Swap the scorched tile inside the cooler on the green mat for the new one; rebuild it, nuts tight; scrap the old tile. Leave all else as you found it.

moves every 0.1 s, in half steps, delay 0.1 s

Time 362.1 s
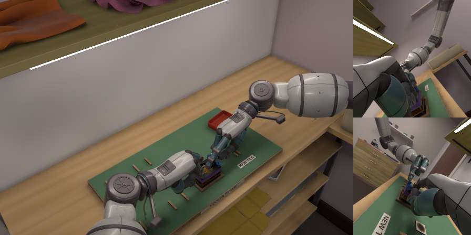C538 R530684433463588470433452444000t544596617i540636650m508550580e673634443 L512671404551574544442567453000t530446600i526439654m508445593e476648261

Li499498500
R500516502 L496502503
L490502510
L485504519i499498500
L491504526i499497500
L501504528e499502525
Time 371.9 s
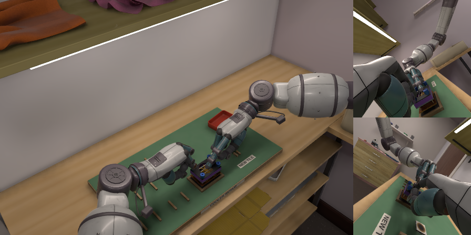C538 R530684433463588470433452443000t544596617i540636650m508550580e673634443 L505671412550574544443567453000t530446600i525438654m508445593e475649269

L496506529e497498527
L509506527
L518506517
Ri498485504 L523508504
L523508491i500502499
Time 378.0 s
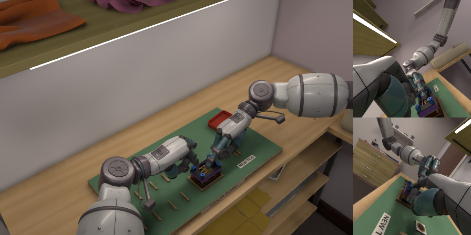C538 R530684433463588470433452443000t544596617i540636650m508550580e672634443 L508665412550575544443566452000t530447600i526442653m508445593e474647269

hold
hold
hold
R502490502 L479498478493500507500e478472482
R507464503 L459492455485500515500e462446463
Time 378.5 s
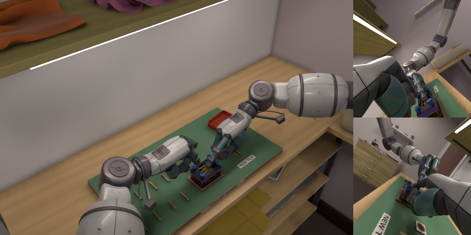C538 R530684433463588470433452443000t544596617i540636650m508550580e672634443 L508665412550575544443567452000t530446600i526441654m508445593e474647269

R518436507504502497500 L441484438480500522500e454426452
R530420506500500502500i499490502 L447484437482502522500e461430457
R542414506497500505500i502508498 L465490456487502515500e474454470
R542422506495498505500i502512497
R527452505i502513496
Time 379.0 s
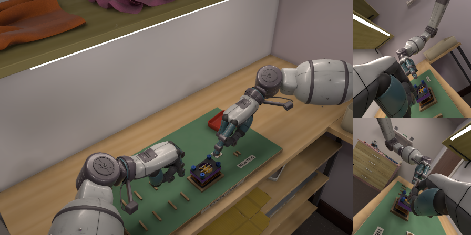C538 R535669434463588470433452443000t544596617i538621654m508550580e680626446 L497663399538586533434551445000t530446600i526441654m508445593e465633259

R509480504i501509497
Ri501505498 L498502500500500500500
hold
hold
hold
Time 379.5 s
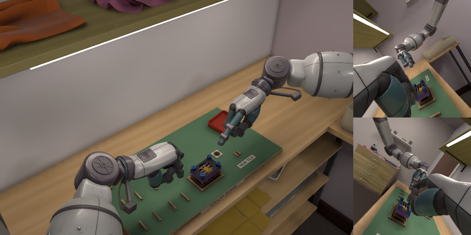C538 R538663434462587469434451444000t544596617i540636650m508550580e683624446 L496663399538587533433550445000t530446600i526441654m508445593e465633259

hold
R500504500 L502502500
R500504500
hold
hold
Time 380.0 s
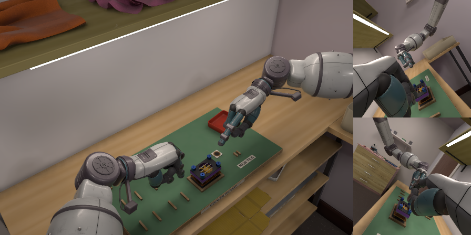C538 R539663434462587468434450444000t544596617i540636650m508550580e683624446 L497663399538587533433550445000t530446600i526441654m508445593e465633259

hold
Rt506503500i500507497m500499507
Rt518511495i499519490m500506541
Rt525520488i498533478m499556574
Rt522525479i498533474m498628547
Rt509523477m499632505
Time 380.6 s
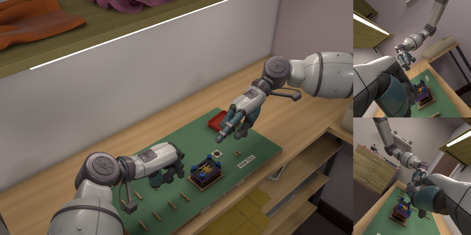C538 R539663434462587468434450444000t566609612i539662635m506572642e683624446 L497663399538587533433550445000t530446600i526441654m508445593e465633259

Rt506514481
Rt499507491i499503497m501517489
Rt501499501i495489511m500491507
Rt501482512i488453533m499445524
Rt491463518i488413537m500394500
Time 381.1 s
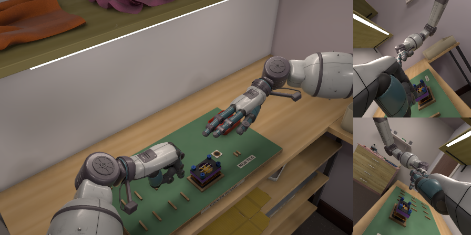C538 R539663434462587468434450444026t572627593i535671627m506675639e683624446 L497663399538587533433550445000t530446600i526441654m508445593e465633259

Rt475448512i494401521m502389456
Rt461446497i499426503m503428444
Rt470463493
Rt481477493
Rt490494496i500499500m500499493
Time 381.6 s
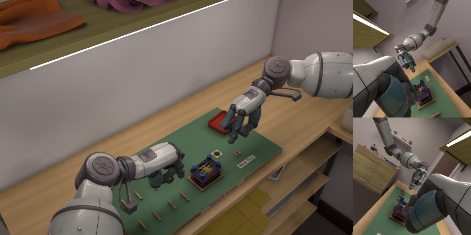C538 R539663434462587468434450444000t542560607i526561654m508555600e683624446 L497663399538587533433550445000t530446600i526441654m508445593e465633259

R499500494498500502500t494499496m500500494e500496502
R486500472493500507500t498500498
R471502445487500517500t498499498
R458506423482500522500t498500498i500498499
R458506423480500522500t499500498
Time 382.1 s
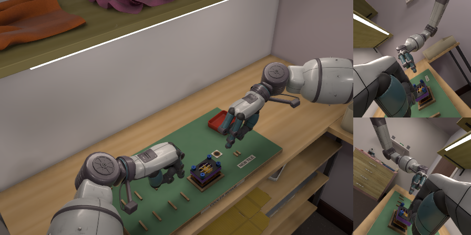C538 R535663427456582463438443447000t531554602i526561654m508555593e682626445 L497663399538587533433550445000t530446600i526441654m508445593e465633259

R474502448487502515500t499501498e490540478
R490500480i500499500
hold
Ri500499500
Ri500501500
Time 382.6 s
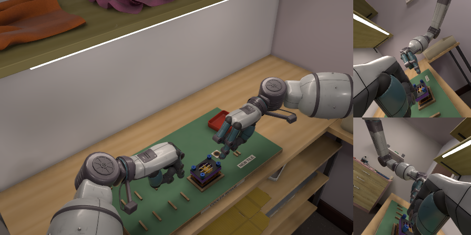C538 R530663418449575458443434452000t530555600i526560654m508555593e680635440 L497663399538587533433550445000t530446600i526441654m508445593e465633259

Ri500499500 L500500500t502498501i499498501m500500501
Lt516483508i497465505m499498519
Lt532465509i500423497m497467553
Lt539450503i505398474m497403554
Lt530447488i510420466m499378519
Lt514457479i511456470m501397479
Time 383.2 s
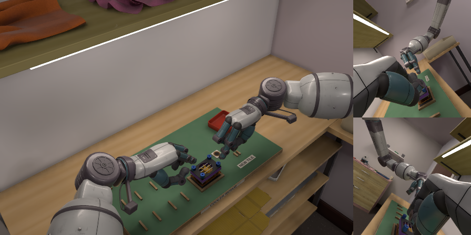C538 R530663418449575458443434452000t530555600i526559653m508555593e680635440 L497663399538587533433550445003t560415612i525369653m506414647e465633259

Lt499473482i508485486
Lt495489491i505494494m500485488
Lt498503505i504506506m500521515
Lt495515516i504519515m500592525
Lt486523522i503530521m501632482
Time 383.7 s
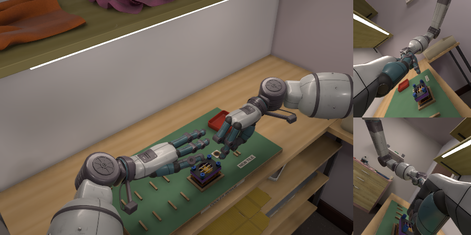C538 R530663418449575458443434452000t530555600i526559653m508555593e680635440 L497663399538587533433550445030t572373593i537328627m506316632e465633259

Lt475526521i502521514m501608438
Lt477516511i501514507m501550433
Lt485509503i500510504
Lt494503500m500501491
Lt500503501m500499493
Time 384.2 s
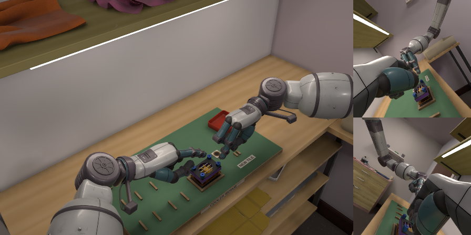C538 R530663418449575458443434452000t530555600i526559653m508555593e680635440 L497663399538587533433550445000t545401618i541360648m507451587e465633259

R500506500 L501512506t500503501
R500518498 L505536517498500502500t500502500
R500522498 L510560529497500505500
R500514500 L511570537495500507500
L510566533
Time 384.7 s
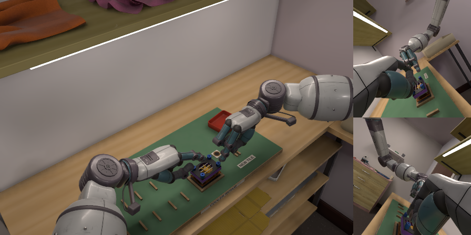C538 R530666418449575458443434452000t530555600i526559653m508555593e680636439 L498669402537587532433549444000t544404618i540364649m507450580e466636262

L507558523497500505500e509516527
R500500500 L504548511
L501532506
L502528502
L500524502
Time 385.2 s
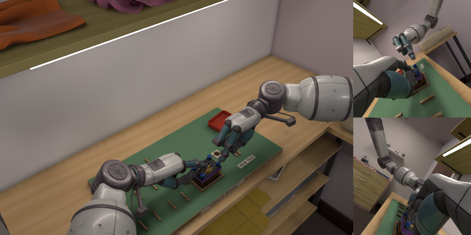C538 R530666418449575458443434452000t530555600i526559653m508555593e680636439 L499683407534589529431545443000t544404617i540364649m507450580e469641269

L500522500
hold
hold
hold
Li499506503
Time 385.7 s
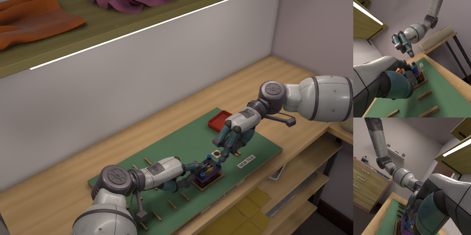C538 R530666418449575458443434452000t530555600i526559653m508555593e680637439 L499685407536588531432547444000t544404617i541358647m507450580e470643269

Li499507503
Li498508504
R498498502 Li498510504
Li498511504
Li498512505
Li498513505
Li498513505
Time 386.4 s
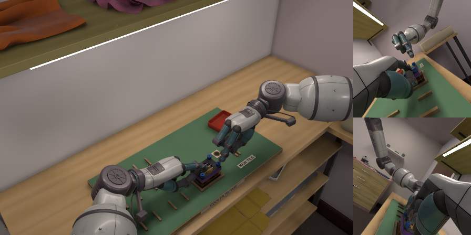C538 R530666418449575458443434452000t530555600i526559653m508555593e680636439 L499685407536588531432548444000t544404617i540360648m507450580e470643269

R498502502 Li498513505
R498512500 Li498514505
R498522500500502500500
R498528498 L500514500
R496524501 Li498514505
R487514498 Li498515505
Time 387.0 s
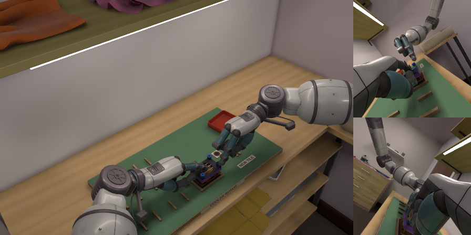C538 R530670418448575458442434452000t530555600i526559653m508555593e680638438 L499685407537588531432548444000t544404617i540361649m507450580e471643269

R478506500
R475504507e477502507
R477504519e479498508 Li498515505
R489502529i500499500e487498507 Li498516505
R502502530e498498502
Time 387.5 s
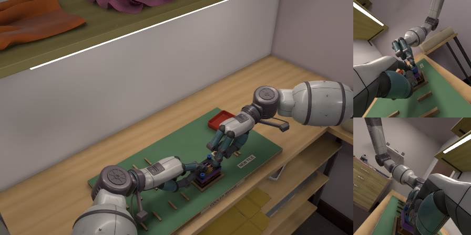C538 R525671419449575458442434452000t530555600i526561654m508555593e676640438 L499685407537588531432548444000t544404617i541362649m507450580e471643269

R515502524e512496500 Li497517505
R523502512e520492498
R524504497i501496499e526494497 Li497517505
R522504486i501495498e524496495
R510504478e513500495 Li497517504
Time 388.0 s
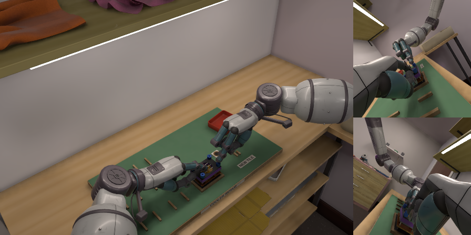C538 R529671422448575458442434452000t530555600i526562654m508555593e678638438 L500685407537587531433549444000t544404617i540363649m507450580e471643269

R495504474i501494498e502502498
R482504481i500498500e488506500
R474504491i500499500e478508502 Li497518505
R472504503i500498499e474508503 Li497519505
R475504517i500498499e476504505
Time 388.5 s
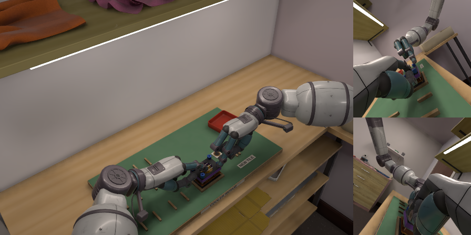C538 R527671417448575458442434452000t530555600i526559653m508555593e678639438 L500684407537587531432548444000t544404617i540364649m507450580e471643269

R487504527e487500505
R502506530i501495498e498498502 Li497519506
R515504524i501495499e512496500
R523504514i501495499e520494498
R524504497e524494495 Li498518506
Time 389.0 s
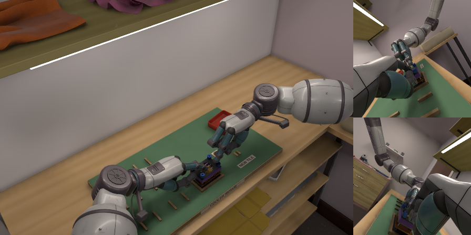C538 R527671422448575458442434452000t530555600i526561654m508555593e676639438 L500684407537587531432548444000t544404617i540364649m507450580e471643269

R520504486500500500500e524496495
R508506478i501495498e513500495
R495506476i500497499e502504498 Li497518505
R482504479i500498499e488506500
R473506489 Li496517505
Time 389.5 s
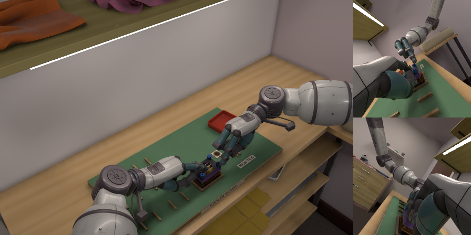C538 R530671419448575458443433452000t530555600i526557652m508555593e680638438 L500684407537587531432549445000t544404617i541364650m507450580e471643269

R472506503
R474510515i499503501 Li496517504
R485510525i499505502
R498508529 Li497517504
R511508524i499502501
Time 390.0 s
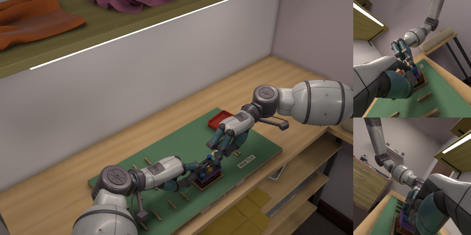C538 R526671420448575458443433452000t530555600i526558653m508555593e675640438 L500684407537587531432549445000t544404617i540364650m507450580e471643269

R521506512i500501500 Li497517505
R524506497i500498499
R520504486e522492498 Li496517505
R508504478i501491497e512494500
R495504476i502490497
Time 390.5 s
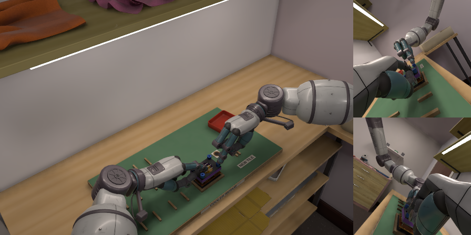C538 R530671421448575458443433452000t530555600i525563654m508555593e679639438 L500684407537587531432548445000t544404617i540364649m507450580e471643269

R482504481i502489496
R475506489i502490496
R478508494i501492496 Li497517505
hold
hold
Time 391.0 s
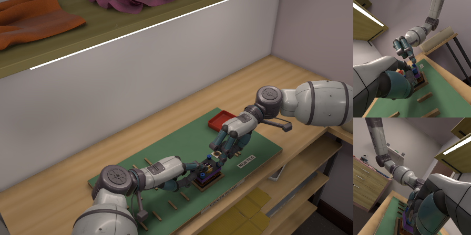C538 R527670417448575458443433452000t530554600i527551650m508555593e678639438 L500684407537588531432548445000t544404617i540364650m507450580e471643269

hold
R488512511i500497499
R483514518
R487512527
R498512529i501496498
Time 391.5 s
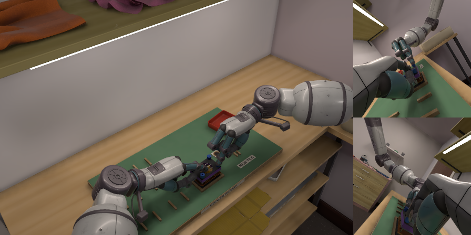C538 R526670419448575458443433452000t530554600i527552651m508555593e676640438 L500684407537588531432548445000t544404617i540364650m507450580e471643269

R511512524i501496498
R519512515
R522510500e524492497 Li497517505
R520508486e522492498
R510508478i501491496e514496497
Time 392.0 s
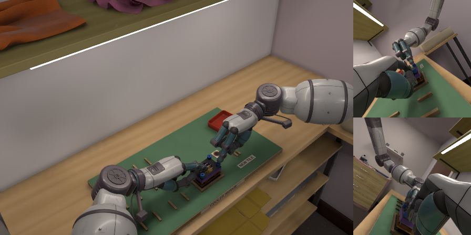C538 R529671422448574458443433452000t530555600i527556652m508555593e678639438 L500684407537587531432548445000t544404617i540364649m507450580e471643269

R497508474i501491496e502504498
R484508479e488506500
R475510487
R472512501
R474514515
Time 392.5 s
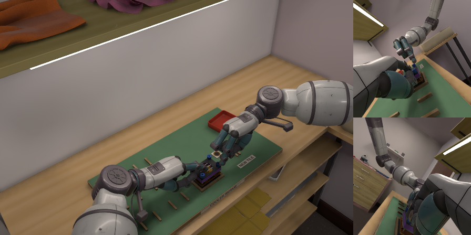C538 R528670418448574458443433452000t530554600i528549649m508555593e678639438 L500684407537588531432548445000t544404617i540364650m507450580e471643269

R483516528 Li497516505
R492516532i500499500
R509514525i500498499 Li498515505
R519512515
R522510500
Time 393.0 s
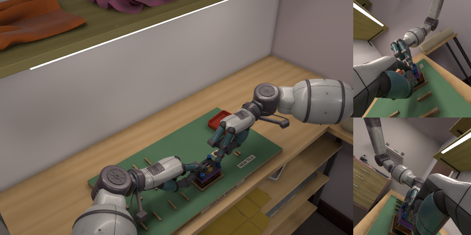C538 R527671422448575458443433452000t530554600i527555652m508555593e676639438 L500685407537588531432548445000t544404617i541363650m507450580e471643269

R520510486
R508510478e514496497 Li496516505
R497510474i501492497 Li496515504
R484510479
R475510487 Li496515504
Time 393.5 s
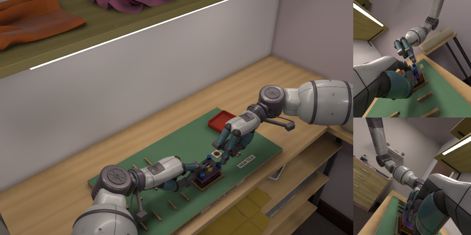C538 R530671419448575459443433452000t530554600i527554652m508555593e680638438 L500684407537587531432548445000t544404617i541364650m507450580e471643269

R472510501i501496498 Li496515504
R474510515
R483508530
R496510533i500495497
R513510524i500496498
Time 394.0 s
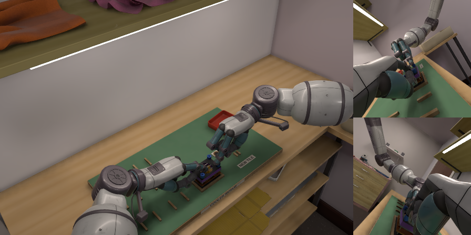C538 R526671420448575458443433452000t530553600i527558653m508555593e675640438 L500684407537588531432548445000t544404617i540364649m507450580e471643269

R523510512
R524508497i500496498e524492499
R520506486i500496498e522492500
R508506478e514496499
R495506473
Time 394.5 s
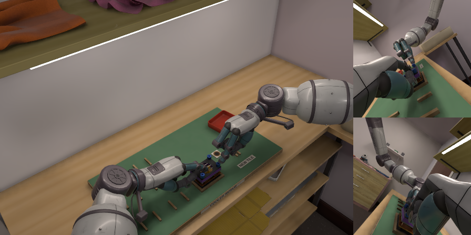C538 R530671421448575458442434452000t530553600i526557653m508555593e679639438 L500684407537588531432548445000t544404617i540364649m507450580e471643269

R482504479t500501500 Li496515505
R473506489i500498499
R471504506
R473502518i500498499
R480494522t500502500i500499499
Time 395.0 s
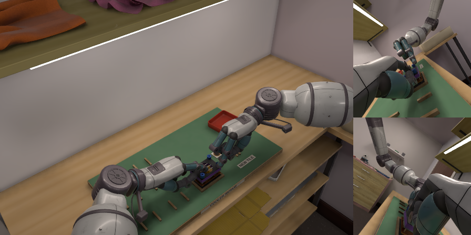C538 R527671417448575458443433452000t529552601i527556652m508555593e677640438 L500684407537588531432548445000t544404617i540364650m507450580e471643269

R491484514i500500499
R512474500
R530470488i500502500e536476505
R528482488i500502501
Ri500503501
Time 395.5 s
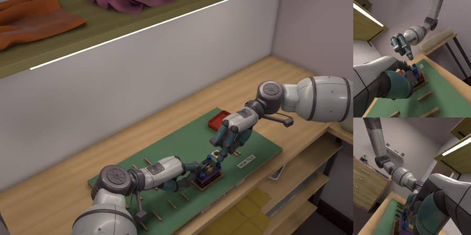C538 R529666418448575459442434452000t529552601i526557652m508555593e679637439 L500684407537587531432548445000t544404617i540364650m507450580e471643269

R498502502
Rt500501499i499502500
R498502502 Li496515504
Rt500502499
Ri500502501
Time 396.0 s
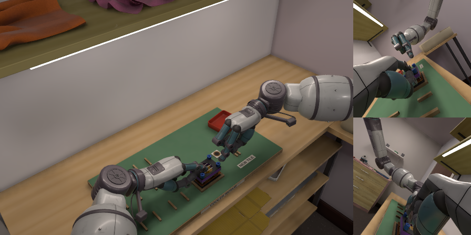C538 R529665418448575458443434452000t529553600i526558653m508555593e680636439 L500684407537587531432548445000t544404617i540364650m507450580e471643269

R498504502
hold
R498504502
hold
Ri500499500
hold
R492504510
R482504522
